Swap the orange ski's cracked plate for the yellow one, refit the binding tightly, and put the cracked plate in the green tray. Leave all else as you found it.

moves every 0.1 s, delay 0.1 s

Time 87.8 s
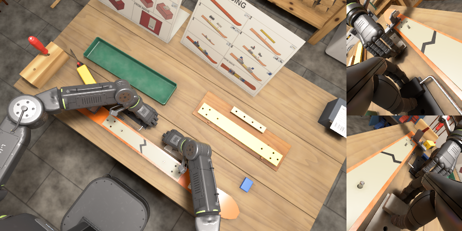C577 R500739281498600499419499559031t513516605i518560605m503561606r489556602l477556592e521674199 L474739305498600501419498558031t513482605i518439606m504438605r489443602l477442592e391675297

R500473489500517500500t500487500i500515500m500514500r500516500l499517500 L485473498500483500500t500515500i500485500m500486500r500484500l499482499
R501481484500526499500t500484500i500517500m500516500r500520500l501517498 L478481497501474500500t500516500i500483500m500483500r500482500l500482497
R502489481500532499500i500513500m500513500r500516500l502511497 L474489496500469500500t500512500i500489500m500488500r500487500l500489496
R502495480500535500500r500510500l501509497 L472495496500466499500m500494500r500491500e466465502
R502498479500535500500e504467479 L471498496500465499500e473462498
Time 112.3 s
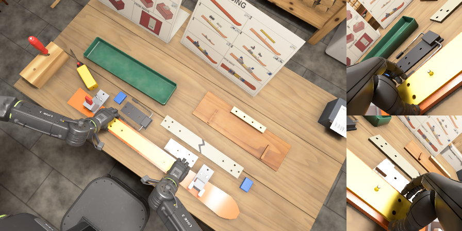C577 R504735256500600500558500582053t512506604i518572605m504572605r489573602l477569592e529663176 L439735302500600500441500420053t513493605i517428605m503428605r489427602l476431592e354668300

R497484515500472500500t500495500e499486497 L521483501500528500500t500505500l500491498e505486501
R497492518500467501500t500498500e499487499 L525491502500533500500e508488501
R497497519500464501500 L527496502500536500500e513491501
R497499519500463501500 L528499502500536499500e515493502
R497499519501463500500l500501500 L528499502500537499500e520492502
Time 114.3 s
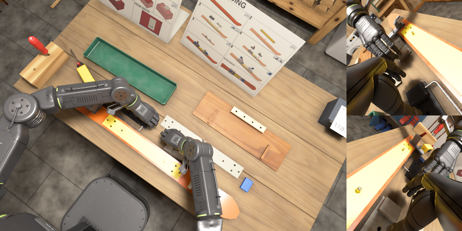C577 R501734281499600500418499558064t512501605i518577605m504577605r489578602l477578591e522673197 L474734305500600500418500558064t513499605i517423605m503423605r489422602l476421590e387677298

R499511499500500499500t500505500i500493500m499494500r501494500l500494501 L500512500500502500500t500495500i500506500m500506500r500506500l501509502e507505497
R498522498500499498500t500511500i500488500m499489500r501488500l500489501 L500523499500503500500t500489500i500511500m500511500r500512500e511510496
R498524498t500512500i500493500m500489500r500489500l500494501 L500525498500503500500t500489500i500511500m500511500l500508501e509513495
R499518498t500504500i500495500m500495500r500495500 L500518498t500498500i500501500m500501500r500505500
R499509499t500504500i500497500m500497500r500498500l500499499 L499509499t500490499i500505500m500502500r500503500l500503500
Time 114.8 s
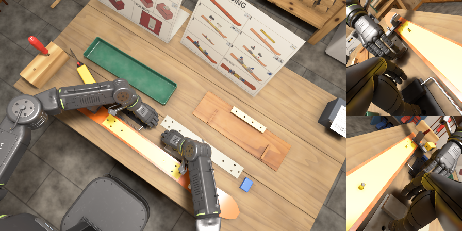C577 R501739280501600500418501557046t512509605i518568605m503568605r490568602l477568593e521675198 L474740305500600500420500560046t513491605i517432605m503432605r489432602l477430592e389679297

Rt500502500i500498500m500499500 Lt500497500i500502500m500502500
R499501499500500500500t501510499i500494500m500497500 Lt500494500i500504500m500502500
Rt501500500i500499500m500500501 Lt501485498i500508499m500506500
Rt501509499i500495500m500497500 Lt502479496i500511498m500507499
Rt500498500i500502500m500501500 Lt500501500i500498500m500501500
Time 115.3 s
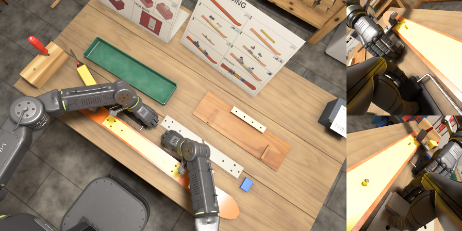C577 R501741280501600500418501557036t513515604i518563605m503565605r490566602l477567592e521676199 L474741305500600500420500560033t512482604i517438605m503436605r489435602l477433592e390680297

Lt500509501i500496500m500497500
Rt499496500m500501500 Lt500511501i500495500
Lt500511501i500498500
Rt500503500i500496500m500496500r500496500l500495500 Lt500500501i500504500m500504500r500504500l500502500
Ri500495500m500495500r500491500l500494500 Lt500497500i500510500m500509500r500505500l500508500
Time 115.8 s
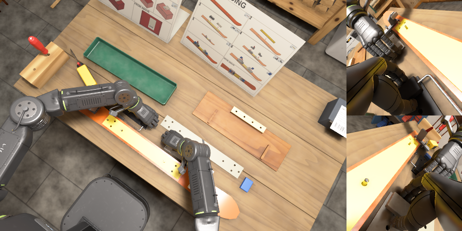C577 R501742280501600500418501557038t513514604i518565605m503565605r490566602l477567592e521676199 L474742305500600500420500560037t513484604i518434605m503435605r489435602l477433592e390680297

Ri500495500m500495500r500495500 Lt500496500i500507500m500504500r500505500l500509500
Rt500504500i500495500m500495500r500495500l500495500 Lt500496500i500504500m500505500r500505500l500503500
Rt500504500i500495500m500495500r500497500l500496500 Li500499500m500499500r500505500l500503500
Ri500501500m500500499 Lt500495500
Rt500504500i500501500m500501500
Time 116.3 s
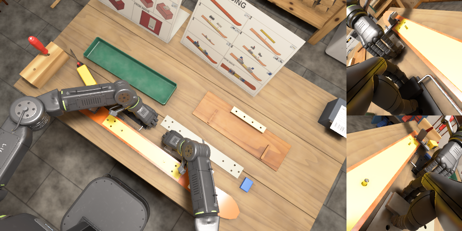C577 R500741280501600500418501557028t513517604i518558606m503558606r490558602l477559592e521676199 L474741305500600500420500560032t513484605i518440605m503440605r489442602l477441592e390680297

Rt500502500i500498500m500499500r500497500l500498500 Lt500494500r500499500
Rt501512497i499491498m500495499r500496500l500495500
Rt502521494i499487497m500492498r500497499 Lt500496500i500502500m500501500r501500500
Rt502526491i499485495m500492497r500496499 Lt501486497i500507499m500504499r501502500l500501500
Ri500486496r500496499 Lt502477493i500512497m500506498r500503499
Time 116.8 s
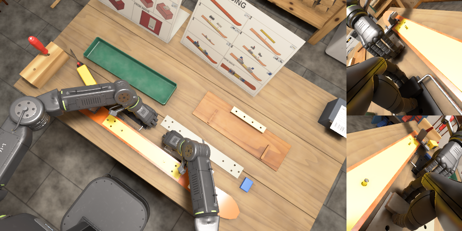C577 R501742280501600500418501557025t513520604i517557605m503558605r489556602l477554592e521676199 L474741305500600500420499560030t513482605i518440605m503439605r489442602l477442592e390680297

Rt502526492i500485496m501492498l500499500 Lt502473491i499514496m500507498r500504499
Lt502476491r500504499
R499499499t502524492 L499501499t502475491i499515496m501509498l500502500
R499498499t501521493i499487496 L500499499i500516496
R499494499t501517495i499489497m500494498 L499495499
R500487499t500513497i499491498r501499500 L499487499
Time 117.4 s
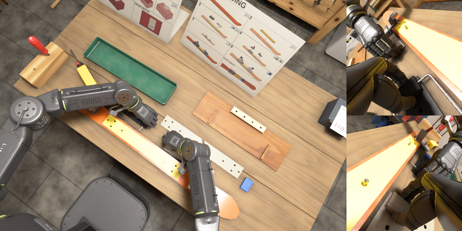C577 R501741280501600500418501557024t513520604i518557606m504558606r489553602l477553592e521676198 L474741305500600500420500560025t513478604i518441605m504441605r489445601l477444592e390680297

R499479499t500511497i500492498m500495498 L497478497t501478493i499514496
R496471497t500510498i500493498 L491469492t501480494i499512497m500507498
R490468492t500510498m500496499 L484467485t501482495r500500501
R480475484t500511498e508483487 L473475476500499500500t501483495i500511497m500506498e465482508
R470486476500501501500t501515496i499493498m500495499e510486483 L465487469t501484495i500510497e458484507
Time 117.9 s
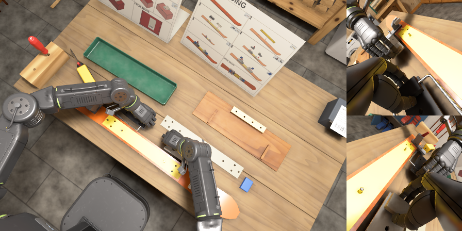C577 R500734280501600500418501557026t513519604i518557605m504557605r490553602l477553592e522672196 L472734303500600500420500560025t513479604i518441606m504441605r489446602l477445592e385676299

R464496471t501519495i499491498m500494498e509487482 L459496464499498500500r500501500e456487506
R466500471t502521494i499490497e507492483 L461500466
R477500479i500489497m500493498 L473501476t501481494i499511497r500502499
Rr500499500 Lt502478493i499513497m500507498
R496500496 L495500495
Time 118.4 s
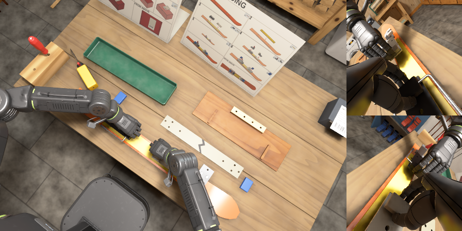C577 R488731270500600500419500558025t513520604i518557605m504557605r490553602l477553592e525667189 L458731291501600500419500558025t513479604i518442605m504441605r489447602l477445592e369670301

Rt501518495 L499500498
Rt501517496i499490498m500494498 Lr501500500
Rt500516496i499491498 Lt501480494
Rt500515496 Lt501481494i499512497
R499500499t500512497i499492498m500495498 Lt501482495i499511497m500506498
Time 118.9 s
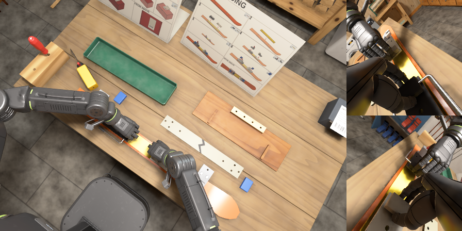C577 R487731269500600500418500558025t513519604i518557606m504558606r489553602l477553592e525667189 L457731290500600500419500559025t513479604i518442606m504441605r490447602l477445592e368670301

R498502500500501499500t500511497i499493498 L499501499500499501500t501483495r500499500
R497503500500502498500 L499503499500499502500i500510497
R497504500t501514497i500492498 L499504499501499502500
R498505499t501519495i500490497m500494498r500499500 L499504499
R499505499t502523494i500489497 L499504499t501481494i499511497
